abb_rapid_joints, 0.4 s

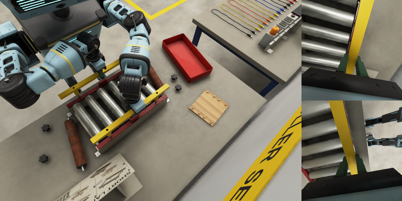R joints 135 14 -88 120 105 -88 15, 335 -1 970, 0 0 -100, -100 -1 0, 23. L joints 137 -2 -107 50 -66 87 139, 617 1 977, 1 0 -100, 100 2 1, 23. Torso joints 366. Base. Camera 922 -191 1716, -35 34 -87, 65 76 3
T_ROB_R: MoveAbsJ [134.6,14.2,-87.7,119.8,105.2,-88.1,15.2], vmax, fine, tool0;
T_ROB_R: g_MoveTo 23.4;
T_ROB_L: MoveAbsJ [136.9,-1.6,-107.4,49.9,-65.9,87.3,139.3], vmax, fine, tool0;
T_ROB_L: g_MoveTo 23.4;
Set_torso [366.0];
Set_base [0.0,0.0,0.0];

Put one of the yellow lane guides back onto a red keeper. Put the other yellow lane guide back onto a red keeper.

T_ROB_R: MoveAbsJ [134.5,14.6,-87.8,120.8,105.1,-88.2,15.8], vmax, fine, tool0;
T_ROB_R: g_MoveTo 13.2;
T_ROB_L: MoveAbsJ [137.2,-1.4,-107.6,51.8,-66.2,87.3,140.1], vmax, fine, tool0;
T_ROB_L: g_MoveTo 13.2;
Set_base [0.2,0.3,0.0];
